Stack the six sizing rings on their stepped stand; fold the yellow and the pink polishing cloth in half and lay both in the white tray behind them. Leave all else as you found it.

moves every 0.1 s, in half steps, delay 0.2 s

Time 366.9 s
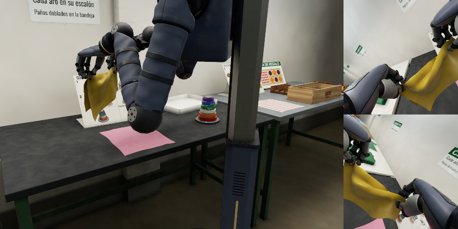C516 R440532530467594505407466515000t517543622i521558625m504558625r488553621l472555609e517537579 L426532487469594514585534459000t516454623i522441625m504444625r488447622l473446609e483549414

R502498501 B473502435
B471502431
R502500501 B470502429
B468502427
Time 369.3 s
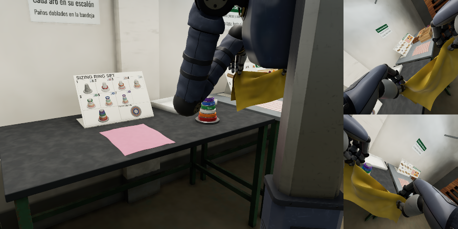C516 R621531515500594534501466594000t515543622i521558625m504558625r488553622l472555609e682537448 L577532522509594533474534410000t516454623i522441625m504444625r488447622l473446609e513549454

B475502444
B477502447
L497500501 B479502451
B481502457
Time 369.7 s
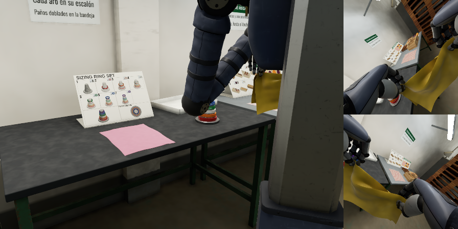C516 R637532495506594533518466592000t515543622i521558625m504558625r488553622l472555609e685537418 L595532510515594530458534416000t516454623i522441625m504444624r488447622l473446609e520549455

R499500502 B483502462
Rm501494498 B486502467
B488501472
Rt502512496 B490501477
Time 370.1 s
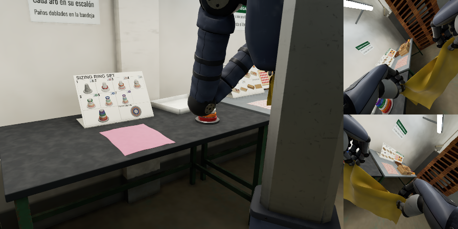C516 R647531480510594532530466589000t515543622i521558625m504558625r488553622l472555609e683537395 L606531500519594528447534422000t516454623i522441625m504444624r488447622l473446609e526549455

R499500502 L499500502 B493501482
R497500501500498500500l500499500 L497500501 B495501487
Ri499489496r500499500 B497501492
Rm500493497 B501501497
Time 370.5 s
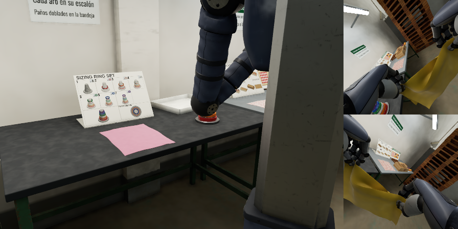C516 R650531472512594532535466587000t515543622i521558625m504558625r488553622l472555609e681537384 L611531494521594527443534425000t516454623i522441625m504444624r488447622l473446609e528549454

B506501503
B512501508
R502502505t502513495 B519501513
B526501516
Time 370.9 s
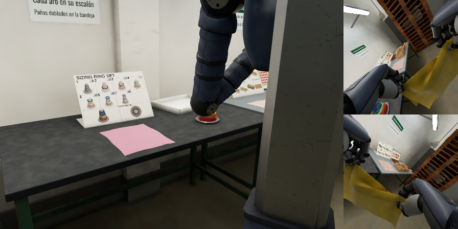C516 R649531473512594532534466588000t515543622i521558625m504558625r488552622l472554609e682537384 L610531495520594527443534425000t516454623i522441625m504444624r488447622l473446609e528549454

B532501519
Ri500488496 B537501524
B542501530
B548502536
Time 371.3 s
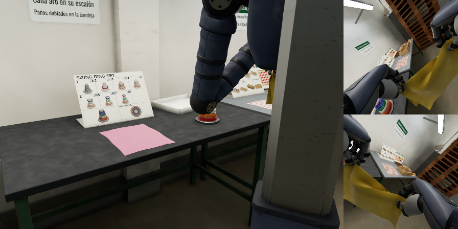C516 R648531490509594533527466590000t515543622i521559626m504558626r488552621l472554609e686537401 L606531509518594529449534421000t516454623i522441625m504444624r488447622l473446609e528549460

R498500504l500499500 L498500504 B553502541
B557502544
B561502548
B564502554
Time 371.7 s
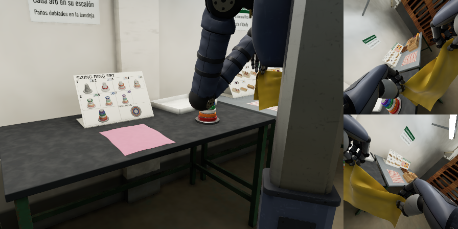C516 R641531522504594534513466593000t516543622i522558626m504558626r488552621l472554609e693537443 L598531534514594531462534414000t516454623i522441625m504444624r488447622l473446609e527549476

R497500501r500499500 B567503557
B570503561
B572503563
L496502503 B573503565
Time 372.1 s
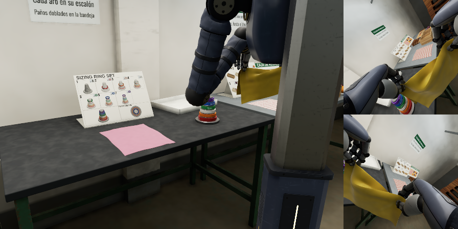C516 R630531553499594534498466594000t516543622i522558626m504558626r488552622l472553609e694537477 L586531558509594533475534409000t516454623i522441625m504444624r488447622l473446609e525549488

B574504567
B574504568
B574504567
B573504566
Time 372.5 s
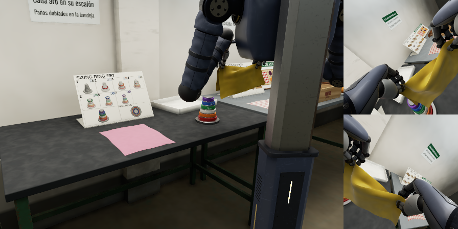C516 R606532594492594533478466591000t516543622i522558626m504558625r488551621l472553609e683537540 L561532589501594534496534406000t516454623i522441625m504444625r488447622l473446609e517549509

B572504566
B569504564
B567504562
B564503558
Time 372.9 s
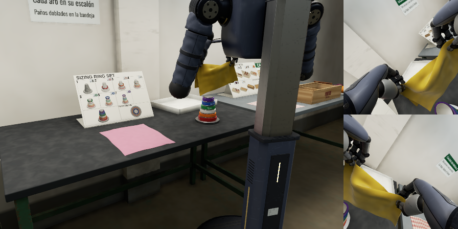C516 R581532621486594531462466586000t517543622i522558626m504558625r488551621l472553609e669537575 L538532609495594534512534407000t516454623i522441625m504444625r488447622l473446609e509549520

B560503554
B556503552
B552503548
B547502542
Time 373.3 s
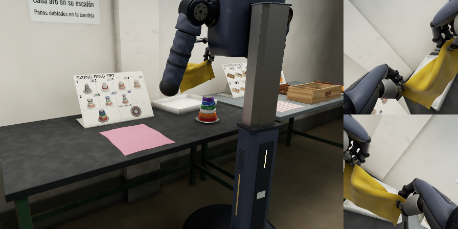C516 R552532643481594528448466579000t517543622i522558626m504558625r488551621l472553609e646537614 L511532624490594532528534410000t516454623i522441625m504444625r488447622l473446609e499549532

B541502536
B535502532
R504498497 B529501526
L504498497 B523501519
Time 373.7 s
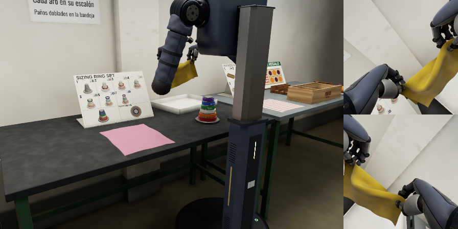C516 R529532656478594525439466571000t517543622i522558626m504558625r488551621l472553609e625537640 L491532631486594531539534414000t516454623i522441625m504444625r488447622l473446609e489549539

B517501513
R505498498 L505498498 B511501509
hold
hold
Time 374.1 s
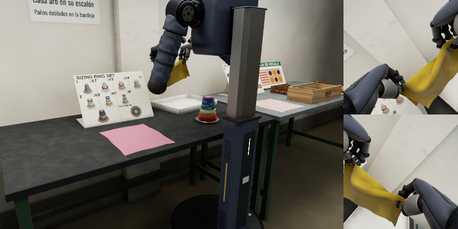C516 R518532661477594524435466568000t517543622i522558626m504558625r488551621l472553609e613537652 L481532635484594530544534417000t516454623i522441625m504444625r488447622l473446609e484549542

hold
hold
hold
R497502501
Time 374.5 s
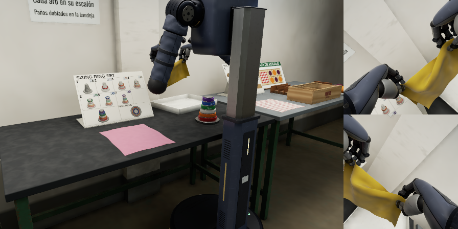C516 R519531661476594524435466568000t517543622i522558626m504558625r488551621l472553609e612537653 L482531634484594530544534417000t516454623i522441625m504444625r488447622l473446609e484549543

hold
hold
hold
B500500500
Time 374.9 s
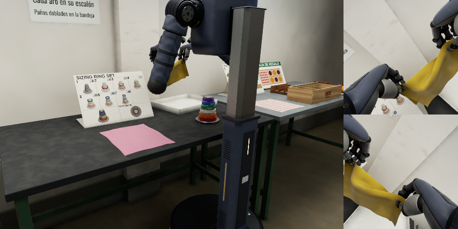C516 R518532661476594524435466568000t517543622i522558626m504558625r488551621l472553609e612537653 L481532634484594530544534417000t516454623i522441625m504444625r488447622l473446609e484549543

hold
hold
hold
hold
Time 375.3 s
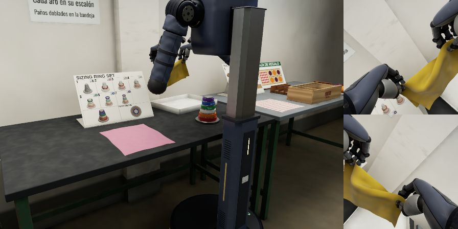C516 R518532661476594524435466568000t517543622i522558626m504558625r488551621l472553609e612537653 L481532634484594530544534417000t516454623i522441625m504444625r488447622l473446609e484549543

hold
hold
hold
hold
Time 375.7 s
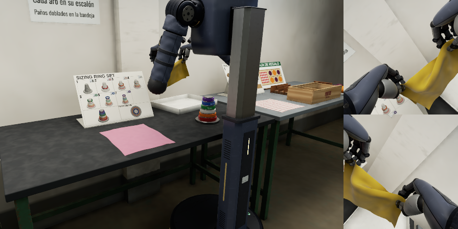C516 R518532661476594524435466568000t517543622i522558626m504558625r488551621l472553609e612537653 L481532634484594530544534417000t516454623i522441625m504444625r488447622l473446609e484549543

hold
hold
hold
hold
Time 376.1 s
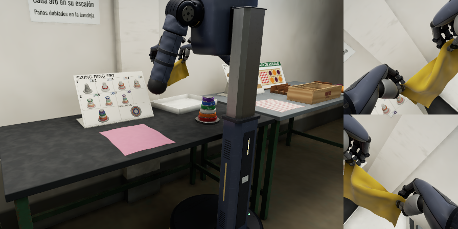C516 R518532661476594524435466568000t517543622i522558626m504558625r488551621l472553609e612537653 L481532634484594530544534417000t516454623i522441625m504444625r488447622l473446609e484549543

hold
hold
hold
hold
